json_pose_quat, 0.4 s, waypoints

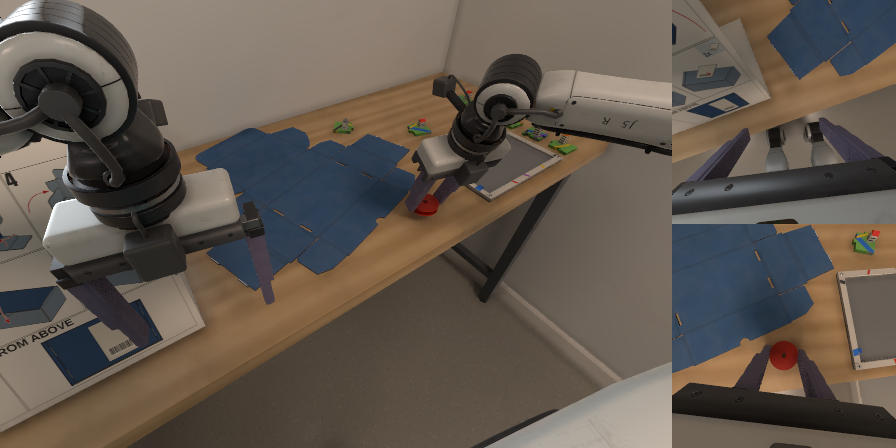R 507 -355 43, 35 -1 -94, -4 -100 0, 50. L 371 39 117, 0 0 -100, 0 -100 0, 128. Base. Camera 145 -30 444, 65 -26 -71, -37 -93 0
{"right": {"position": [0.507, -0.355, 0.043], "rotation": [0.003, 0.984, -0.019, 0.176], "gripper": 0.050}, "left": {"position": [0.371, 0.039, 0.117], "rotation": [0.000, -1.000, 0.000, 0.000], "gripper": 0.128}, "base": [0.000, 0.000, 0.000]}

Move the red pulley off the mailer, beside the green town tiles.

{"right": {"position": [0.473, -0.321, 0.088], "rotation": [0.006, 0.984, -0.032, 0.175], "gripper": 0.040}}
